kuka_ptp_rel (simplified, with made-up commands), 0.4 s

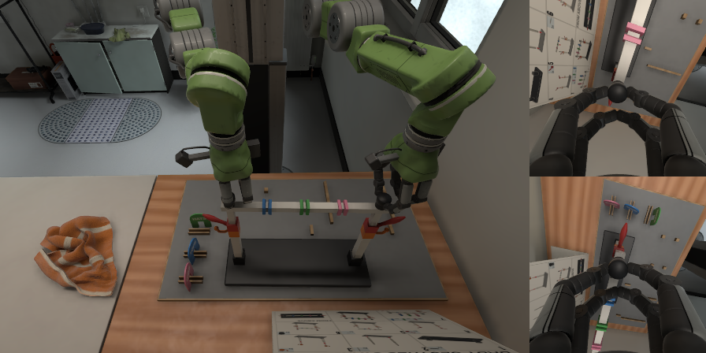R joints -20 51 13 49 61 -148 -114, 643 8 321, 1 0 -100, -97 -25 -1, 20, tips 19 -17 145, 18 19 146, -18 5 141, -18 -5 141. L joints 12 37 53 14 48 -132 50, 644 323 320, 0 0 -100, -97 -25 0, 20, tips 18 17 146, 18 -19 146, -18 -5 141, -18 4 141. Torso joints 804. Base. Camera 999 80 786, -66 -2 -75, -2 100 -2

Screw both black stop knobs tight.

R: PTP_REL {A1 0.03, A2 1.09, A3 0.35, A4 -2.77, A5 -2.39, A6 2.76, A7 10.01}
R: GRIP(5.5)
L: PTP_REL {A1 -0.06, A2 1.37, A3 -2.92, A4 1.91, A5 0.49, A6 -0.74, A7 -11.97}
L: GRIP(5.2)
L: SET_index({index_x 0.0, index_y 1.5, index_z -0.3})
L: SET_middle({middle_x 0.0, middle_y 1.1, middle_z -0.1})
